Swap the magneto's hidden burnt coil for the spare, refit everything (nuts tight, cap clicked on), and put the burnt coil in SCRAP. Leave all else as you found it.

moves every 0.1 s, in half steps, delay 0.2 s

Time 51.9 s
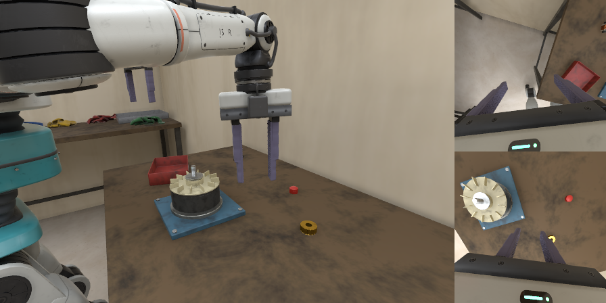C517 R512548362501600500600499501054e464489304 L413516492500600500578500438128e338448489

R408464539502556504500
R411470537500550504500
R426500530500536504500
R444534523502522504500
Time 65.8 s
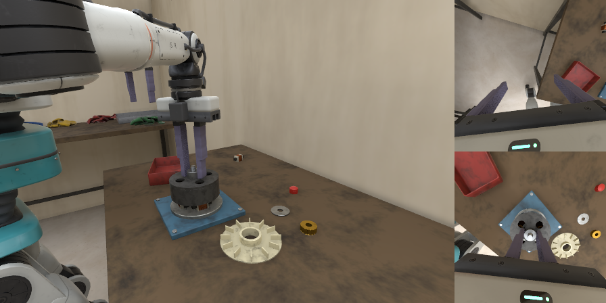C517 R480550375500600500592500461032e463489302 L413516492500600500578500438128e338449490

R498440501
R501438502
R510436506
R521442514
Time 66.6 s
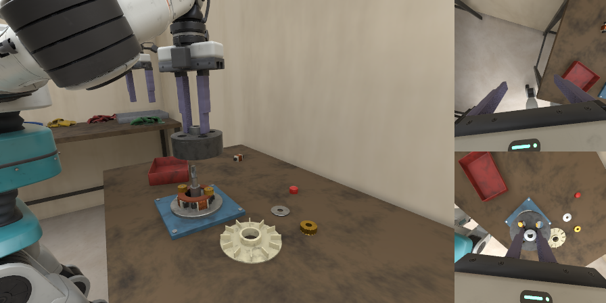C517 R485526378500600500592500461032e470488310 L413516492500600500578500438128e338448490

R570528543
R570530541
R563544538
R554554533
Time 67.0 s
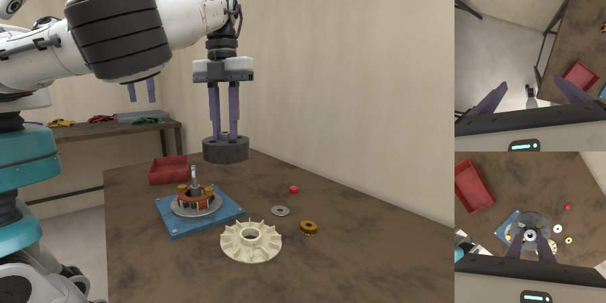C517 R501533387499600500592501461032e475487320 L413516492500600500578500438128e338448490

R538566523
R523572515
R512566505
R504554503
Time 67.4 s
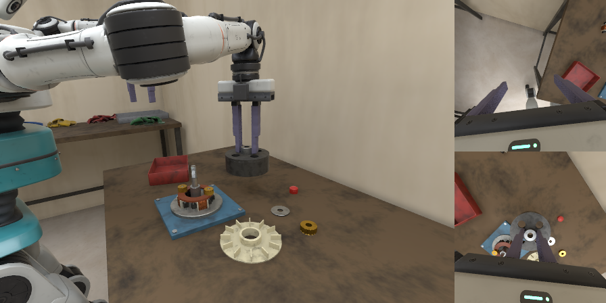C517 R513546394499600500592501461032e479489328 L413516493500600500578500438128e338448490

R500538500
R497528499500500500514
R497512499
hold
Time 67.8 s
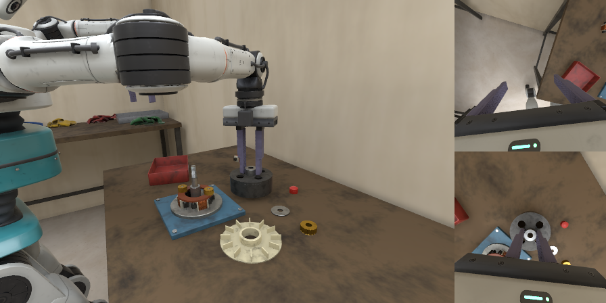C517 R514560395500600500592500461032e479492329 L413516493500600500578500438128e338448490

hold
hold
hold
hold
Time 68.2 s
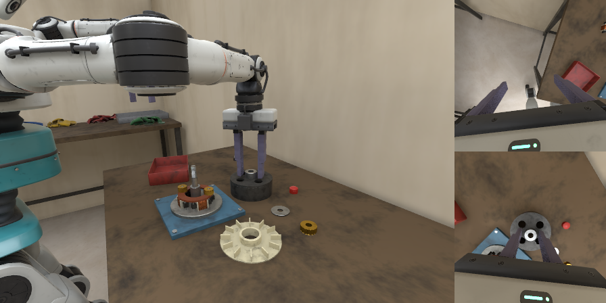C517 R514562395500600500592500461046e479492329 L413516493500600500578500438128e338448490

R500480500
R499456498e502486499
R488436493500510500500e499482489
R472430489500526500482e492486484
R456448484500550500500e489490474
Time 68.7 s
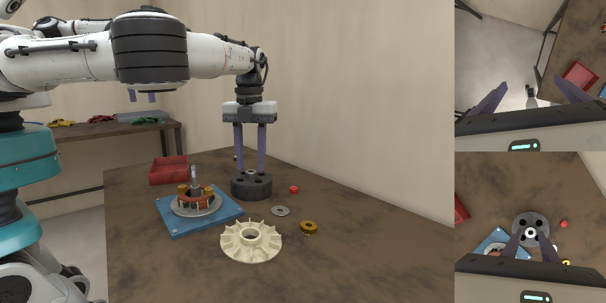C517 R514555395500600500592500460046e479491329 L413516493500600500578500438128e338448490

R447472479498572501500
R446484477498582501500
R450488480501586502500
R453490481501586502500
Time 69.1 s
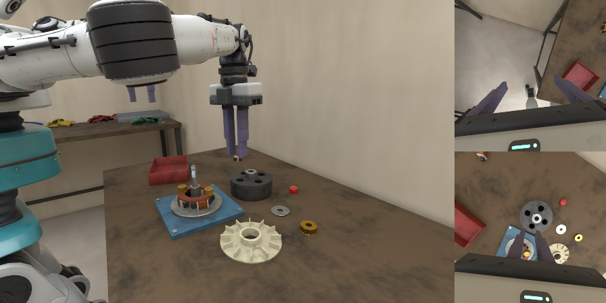C517 R504545391501600500567500426028e477488323 L413516492500600500578500438128e338448490

R454490480499586503500
R455490482499586503500
R456490484501584502500
R455490482500584500500
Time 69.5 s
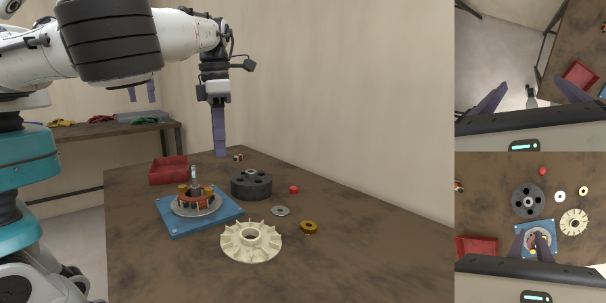C517 R494543387500600500508500400028e473489316 L413516492500600500578500438128e338448490

R454490483500586500500
R451488482501586502500
R447490479501584502500
R444498477499578503500
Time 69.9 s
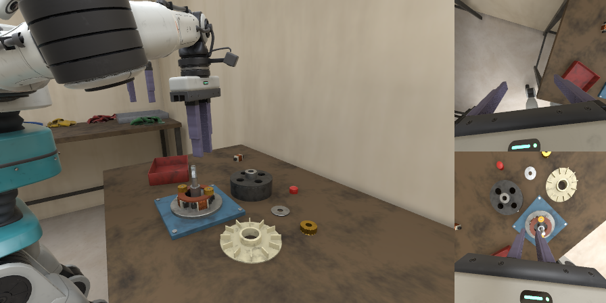C517 R483541383501600500447501415028e470489311 L413516492500600500578500438128e338448490

R445514478499568503500
R464548486500542500500e484506477
R487576495e488510486 Le500494496
R500576500
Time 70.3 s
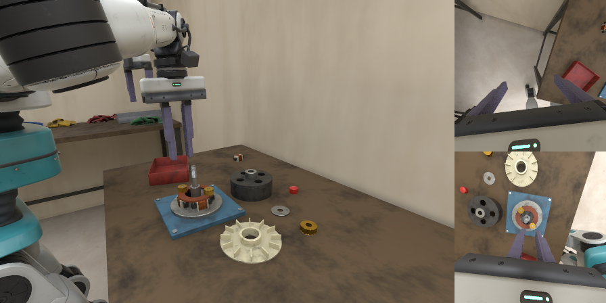C517 R472542379501600500411501455028e466488305 L413516492500600500578500438128e338448490

R502562499501500502500
R499546498
R500530500500500500472
R500514500
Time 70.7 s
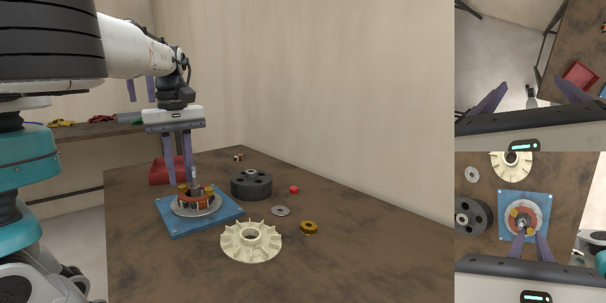C517 R471558378500600500409500458028e464490303 L413516492500600500578500438128e338448489

R501504502
R500500500
hold
hold
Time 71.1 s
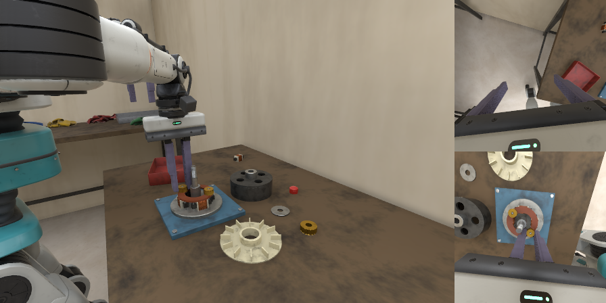C517 R471561378500600500409500458021e464490304 L413516493500600500578500438128e338448489

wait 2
R497500499500452500500
R497500499500406500500
R496500497500392500500
R498500496500390500500
R498500496500390500500
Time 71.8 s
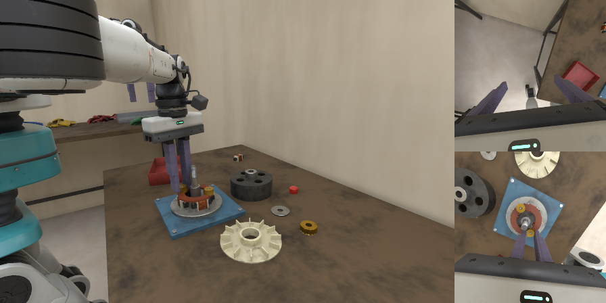C517 R471561378500600500437500422021e464490303 L413516492500600500578500438128e338448489

R500500496500390500500
R500500496500390500500
R501500497500398500510e498504496
R501500497500438500507
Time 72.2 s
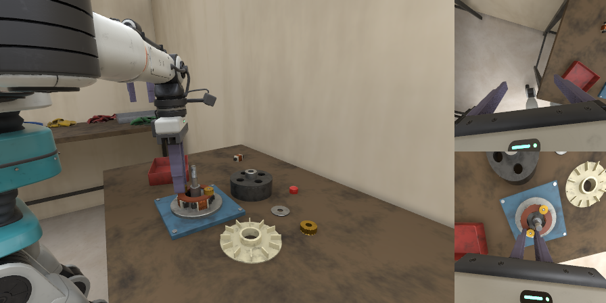C517 R471561377500600500515500401021e463489303 L413516493500600500578500438128e338448489

R500500500500486500500
R499500503500544500500
R499500503500588500500
R499500503500606500500
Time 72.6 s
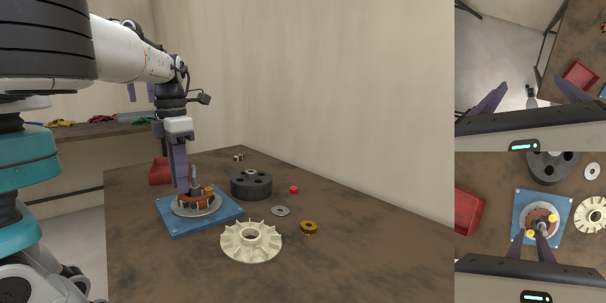C517 R471560377500600500549500413031e463490302 L413516492500600500578500438128e338448489

R500500504500608500500
R502500504500608500500
R502500504500610500500
R502500504500610500500
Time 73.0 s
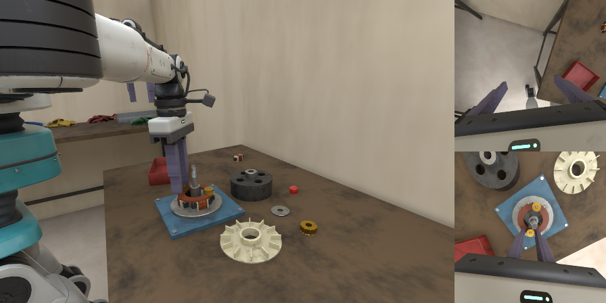C517 R471560378500600500469500405028e464489303 L413516492500600500578500438128e338448489

R504500503502602499472
R503500501502564499500
R500500500500516500500
R497500499500458500500e499508498 Le501500502
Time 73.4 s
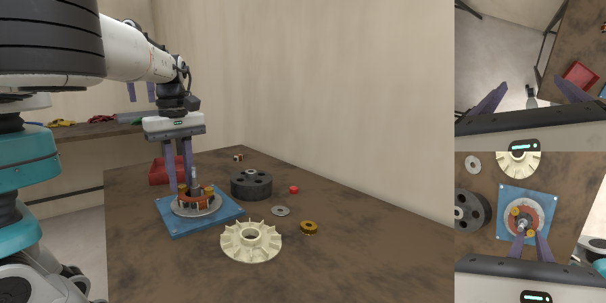C517 R471561378500600500414500448028e464489304 L413516493500600500578500438128e338448489

R497500499500412500500
R498500496500392500500
R498500496500390500500
R498500496500390500500
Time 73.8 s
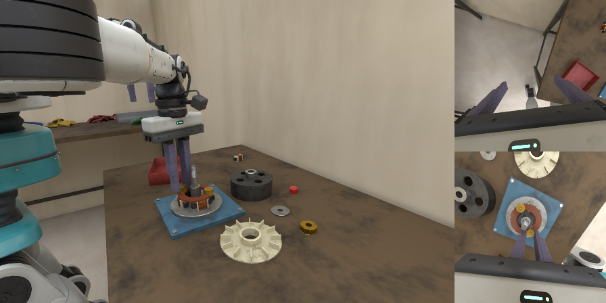C517 R471561378500600500429500430021e464490303 L413516492500600500578500438128e338448489

R500500496500390500500
R500500496500390500500
R501500497500398500510
R501500497500436500507
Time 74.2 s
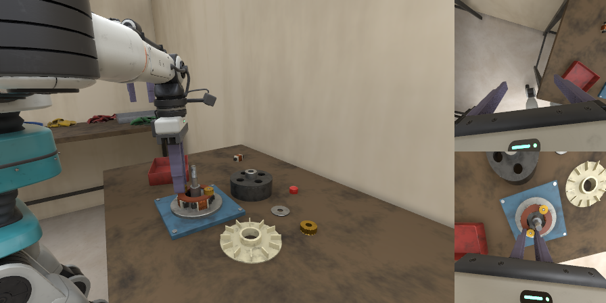C517 R471560377500600500515500401021e463489302 L413516493500600500578500438128e338448489

R500500500500486500500
R501500502500544500500
R499500503500588500500
R500500504500606500500e504508504 Le500498500
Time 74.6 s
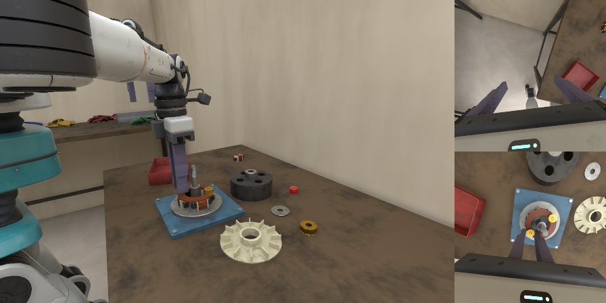C517 R471560377500600500545500411031e463489302 L413516493500600500578500438128e338448489

R500500504500608500500
R502500504500608500500
R501500502500610500500
R502500504500610500500
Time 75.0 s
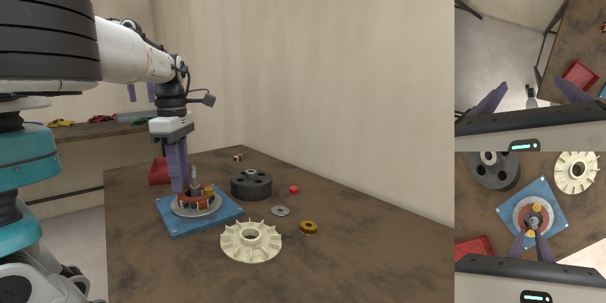C517 R471560378500600500469500405028e464490303 L413516493500600500578500438128e338448489

R502500504500602500472
R501500502500564500500
R500500500500516500500
R499500498500458500500
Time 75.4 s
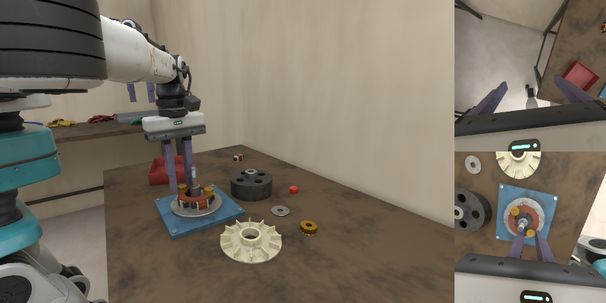C517 R471561378500600500412500453028e464489304 L413516493500600500578500438128e338448489

R498500496500412500500
R498500496500394500500
R498500496500390500500
R500500496500390500500e497504495
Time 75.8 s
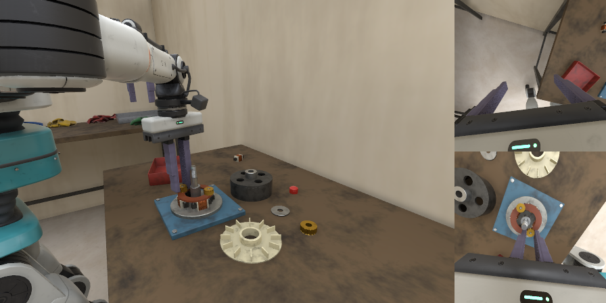C517 R471561378500600500437500422021e464489303 L413516493500600500578500438128e338448489

R500500496500390500500
R501500497500390500500
R503500496500398500510
R502500499500436500507
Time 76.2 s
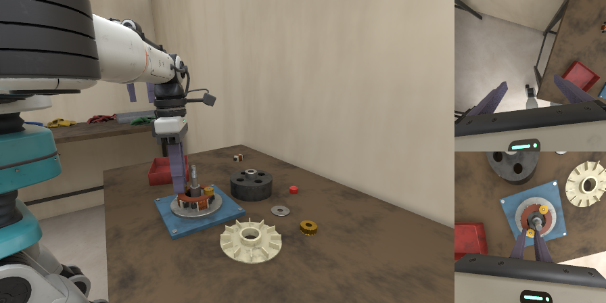C517 R471560377500600500515500401021e463490302 L413516493500600500578500438128e338448489

R502500499500486500500
R501500502500544500500
R499500503500588500500
R497500504500606500500
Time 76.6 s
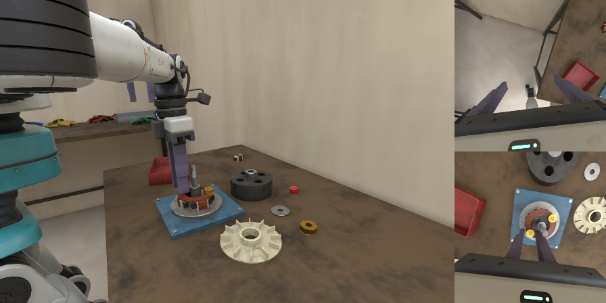C517 R471560377500600500545500411028e463489302 L413516492500600500578500438128e338448489

R500500504500608500500
R500500504501608502500e504508503 Le501500502
R502500504501610502500
R504498503500610500500
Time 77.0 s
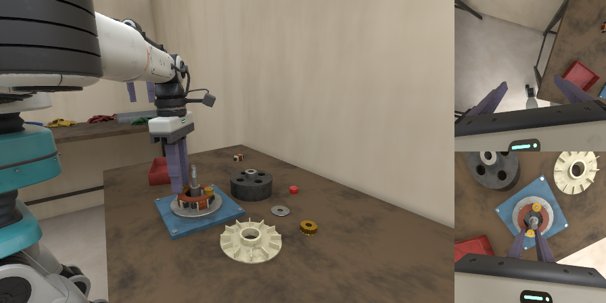C517 R471560378500600500469500405028e464489303 L413516492500600500578500438128e338448489

R501500502500602500472
R501500502500564500500
R500500500500524500500
hold
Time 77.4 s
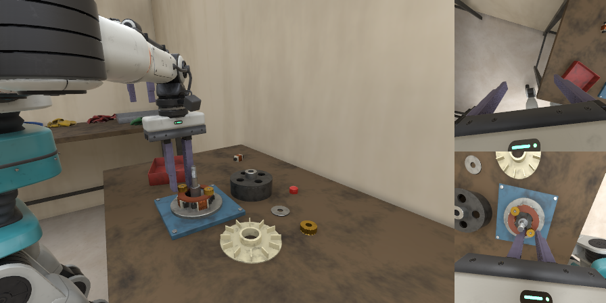C517 R471560378500600500412500453028e464490303 L413516492500600500578500438128e338448489

hold
hold
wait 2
R499500498500452500500
R498500496500406500500
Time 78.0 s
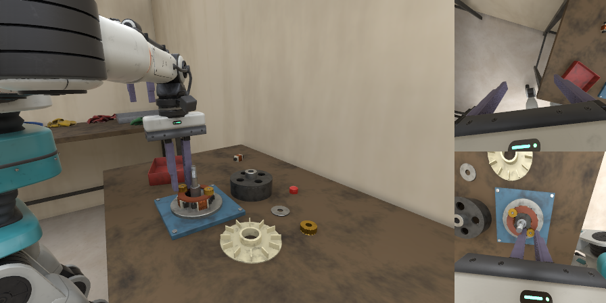C517 R471560378500600500409500458020e464490303 L413516493500600500578500438128e338448489

R498500496500392500500
R498500496500392500500
R498500496500390500500
R500500496500390500500
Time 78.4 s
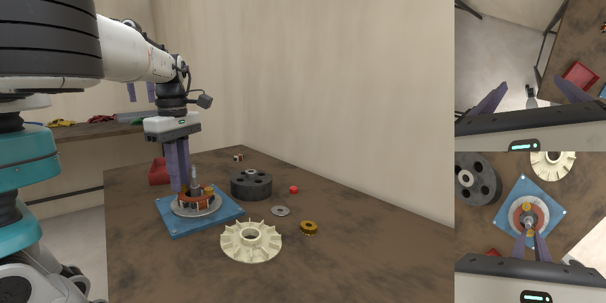C517 R471560378500600500454500411020e464489303 L413516493500600500578500438128e338448489

R501500497500390500500e496506496 Le500498500
R501500497500398500510
R501500497500436500508
R500500500500486500500
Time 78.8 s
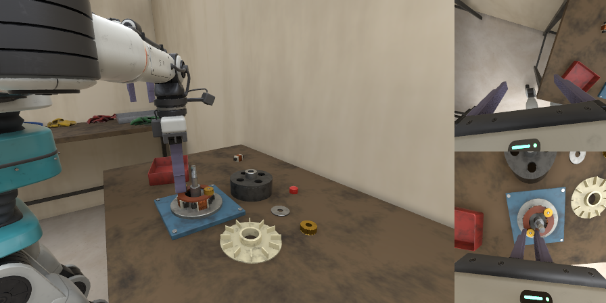C517 R471560377500600500534500406020e463490302 L413516493500600500578500438128e338448489

R499500503500544500500
R499500503500588500500
R500500504500606500500
R500500504500608500500
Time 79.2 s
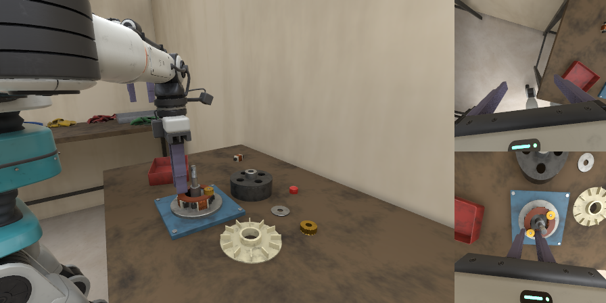C517 R471560377500600500529500404028e463490302 L413516492500600500578500438128e338448489

R502500504500608500500
R502500504502610499500
R501500502502610499500
R503500501500602500472
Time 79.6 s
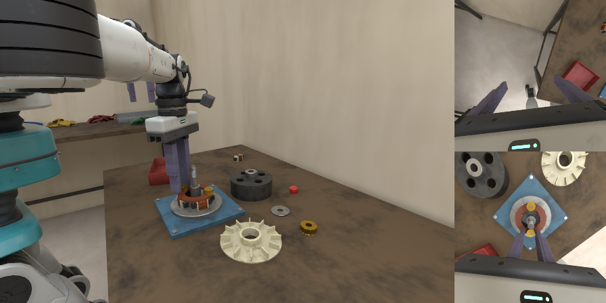C517 R471560378500600500450500414028e464489303 L413516493500600500578500438128e338448489

R503500501500564500500
R501500502500516500500
R497500499500458500500
R497500499500412500500e501506497
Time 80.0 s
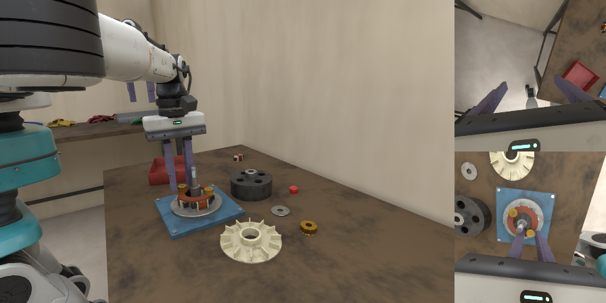C517 R471560378500600500410500456027e464489303 L413516493500600500578500438128e338448489

R496500497500392500500
R498500496500390500500
R498500496500390500500
R498500496500390500500
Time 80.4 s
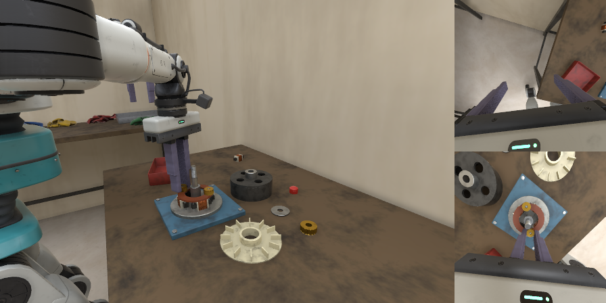C517 R471560378500600500454500411020e464490303 L413516493500600500578500438128e338449489

R500500496500390500500
R501500497500398500510
R501500497500438500508
R500500500500486500500
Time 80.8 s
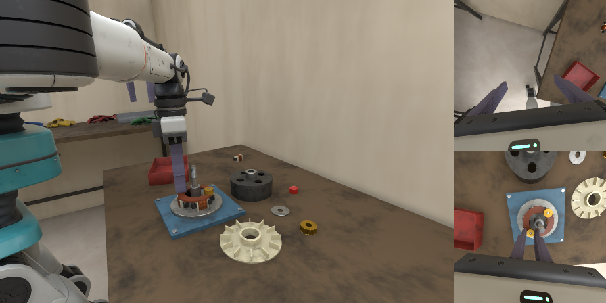C517 R471560377500600500534500406020e463489302 L413516493500600500578500438128e338448489

R498500501500542500500e504508503 Le501500502
R499500503500588500500
R500500504500606500500
R499500503500608500500
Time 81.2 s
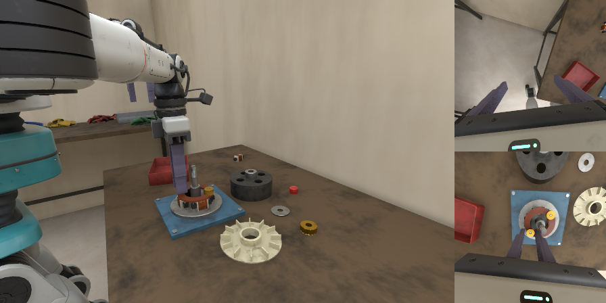C517 R471560377500600500529500404028e463489302 L413516492500600500578500438128e338448489

R502500504500610500500
R502500504500610500500
R502500504501608502500
R504500503501602502472
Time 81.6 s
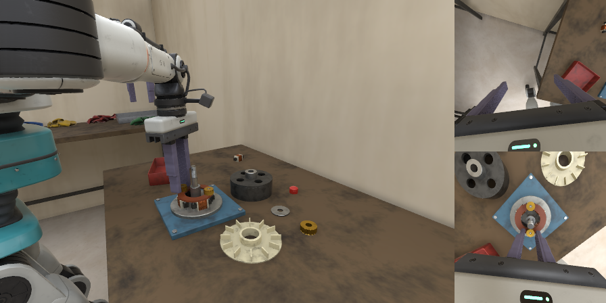C517 R471560378500600500449500414028e464489303 L413516492500600500578500438128e338448489

R503500501500564500500
R500500500500516500500
R497500499500458500500
R496500497500412500500
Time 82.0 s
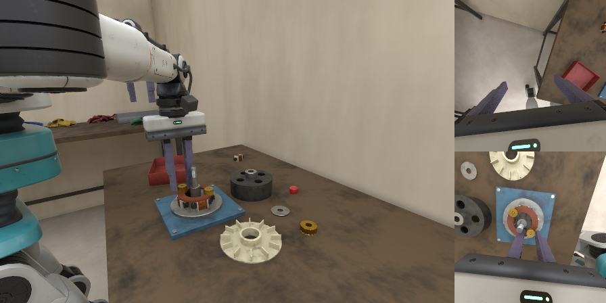C517 R471560378500600500410500456028e464489304 L413516492500600500578500438128e338448489

R498500496500394500500e496506497 Le501500502
R498500496500390500500
R498500496500390500500
R500500496500390500500
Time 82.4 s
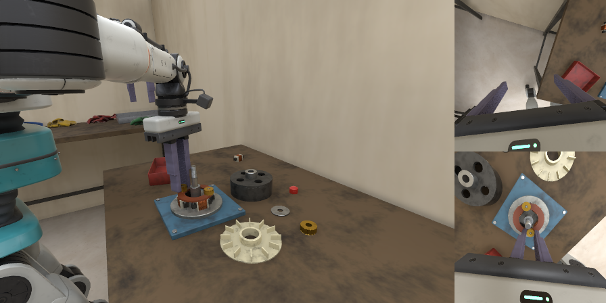C517 R471560378500600500454500411020e464490303 L413516493500600500578500438128e338448490

R501500497500390500500
R501500497500398500510
R501500497500438500508
R500500500500486500500
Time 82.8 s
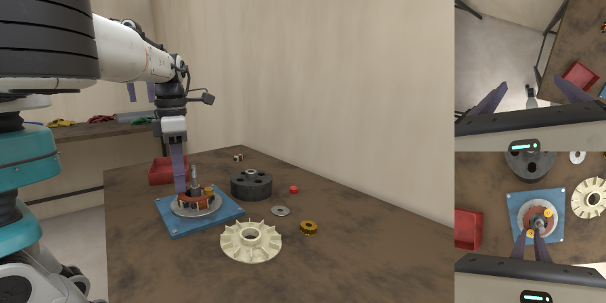C517 R471560377500600500534500406020e463489302 L413516492500600500578500438128e338448490

R501500502500542500500
R499500503500588500500
R499500503500606500500
R500500504500608500500
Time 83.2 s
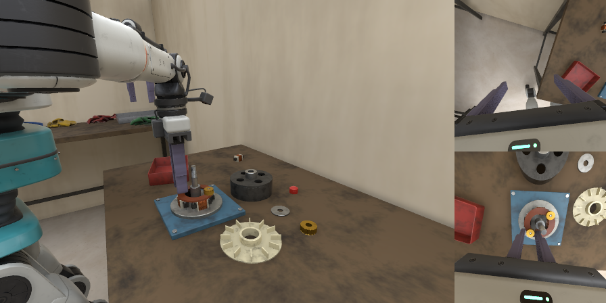C517 R471560377500600500529500404028e463489302 L413516492500600500578500438128e338448490

R500500504500610500500e503504501
R502500504500610500500 Le500494496
R504500503502608499500
R504500503502602499472
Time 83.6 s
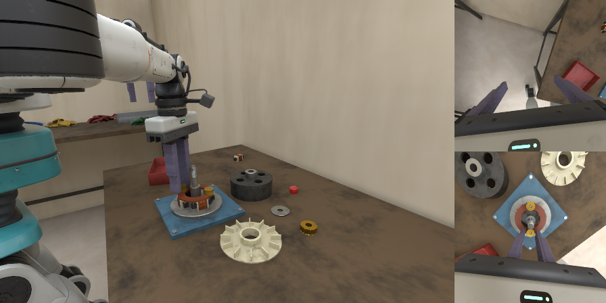C517 R471560378500600500449500414028e464489303 L413516492500600500578500438128e338449490

R501500502500564500500e503506501
R500500500500524500500
R500500500
hold
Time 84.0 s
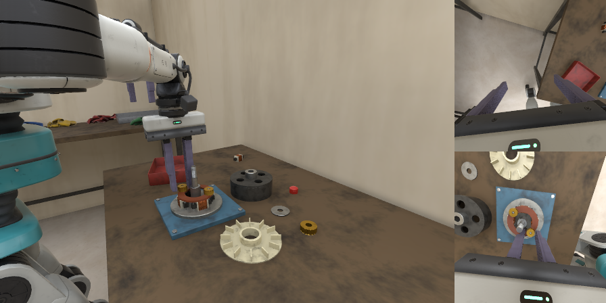C517 R471560378500600500410500456028e464489303 L413516492500600500578500438128e338448489

hold
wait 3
R499500498500452500500
R497500499500406500500
R496500497500392500500
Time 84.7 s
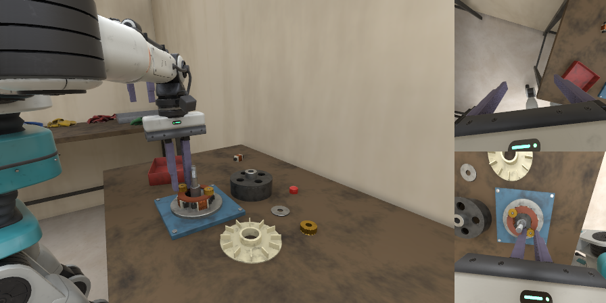C517 R471560378500600500409500458019e464490303 L413516492500600500578500438128e338448489

R498500496500392500500
R498500496500390500500
R500500496500390500500
R500500496500390500500e499506498 Le501500502
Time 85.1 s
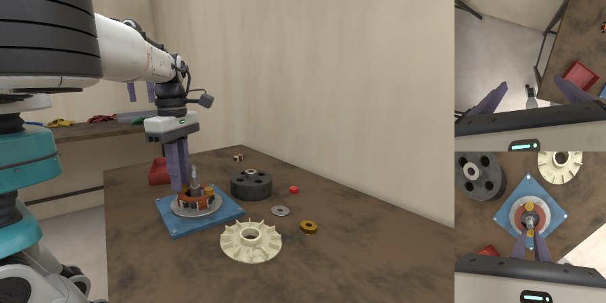C517 R471560378500600500464500407019e464489303 L413516492500600500578500438128e338448489

R501500497500398500510
R501500497500436500509
R500500500500486500500
R498500501500544500500
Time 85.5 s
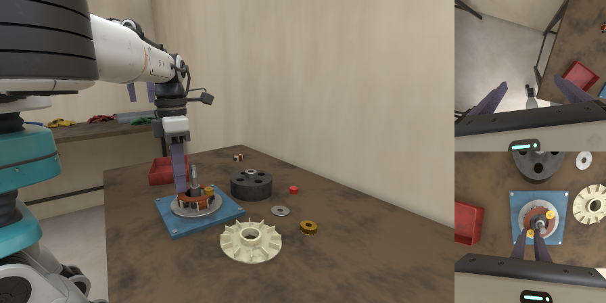C517 R471560377500600500543500410019e463490302 L413516492500600500578500438128e338448489

R499500503500588500500
R500500504500606500500
R500500504500608500500
R502500504500608500500
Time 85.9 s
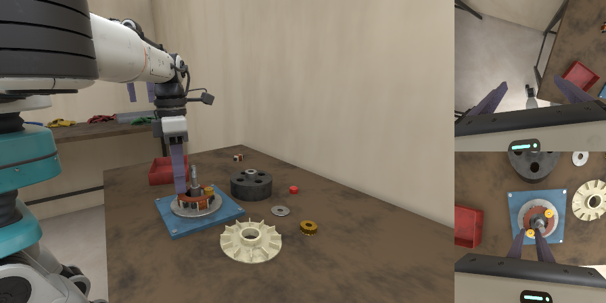C517 R471560377500600500519500402028e463489302 L413516492500600500578500438128e338448489

R502500504500610500500
R502500504500610500500
R503500501500602500472
R503500501500564500500
